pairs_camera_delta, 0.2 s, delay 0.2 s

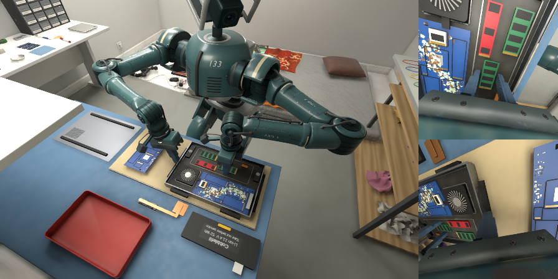R -122 73 756, 30 75 60, -87 -5 49, 0. L 68 100 737, 0 69 73, 40 -67 63, 37. Base. Camera 637, 0 -69 -73

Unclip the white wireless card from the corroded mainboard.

R: position x=+7 y=+2 z=-1 rotation rx=-0.4 ry=+0.4 rz=-0.8 grip=+1 | L: position x=+0 y=-1 z=-2 rotation rx=+0.1 ry=-0.1 rz=+0.1 grip=-1 | base forward=+0 left=+0 turn_left=+0.0
